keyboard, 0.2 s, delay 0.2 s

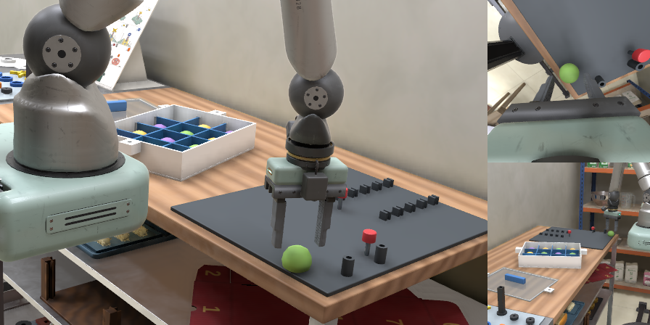R 120 440 1007, 0 100 0, 96 0 27, 58. Base. Camera 499, 3 31 95, 100 -8 0

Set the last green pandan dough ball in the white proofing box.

> f11
